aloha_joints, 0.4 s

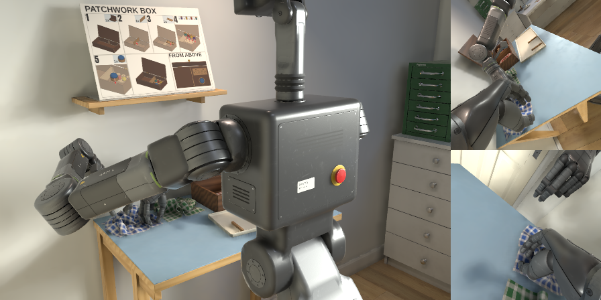R joints 69 -3 -79 32 107 -58 -71, 551 92 16, 0 7 -100, -2 100 7, 16, tips 15 32 124, 24 64 126, 6 63 125, -10 40 66, -21 39 59. L joints 56 44 -49 80 -84 83 115, 491 231 112, 0 0 -100, 0 100 0, 26, tips 15 -26 124, 24 -67 126, 6 -68 126, -10 -40 66, -22 -39 60. Torso joints 320. Base. Camera -631 630 604, 79 -56 -26, -59 -81 -2
[0.981, 0.774, -0.857, 1.396, -1.460, 1.451, 2.010, 0.27, 0.015, -0.026, 0.124, 0.024, -0.067, 0.126, 0.006, -0.068, 0.126, -0.010, -0.040, 0.066, -0.022, -0.039, 0.060, 1.196, -0.057, -1.374, 0.566, 1.863, -1.010, -1.238, 0.17, 0.015, 0.032, 0.124, 0.024, 0.064, 0.126, 0.006, 0.063, 0.125, -0.010, 0.040, 0.066, -0.021, 0.039, 0.059, 0.320, 0.000, 0.000, 0.000]

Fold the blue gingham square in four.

[0.981, 0.774, -0.857, 1.396, -1.459, 1.452, 2.010, 0.28, 0.015, -0.026, 0.125, 0.024, -0.067, 0.126, 0.006, -0.068, 0.126, -0.010, -0.040, 0.066, -0.021, -0.040, 0.059, 1.193, -0.066, -1.372, 0.550, 1.863, -1.010, -1.247, 0.00, 0.016, 0.047, 0.120, 0.023, 0.055, 0.123, 0.006, 0.056, 0.123, -0.010, 0.040, 0.063, -0.020, 0.039, 0.057, 0.320, 0.000, 0.000, 0.000]
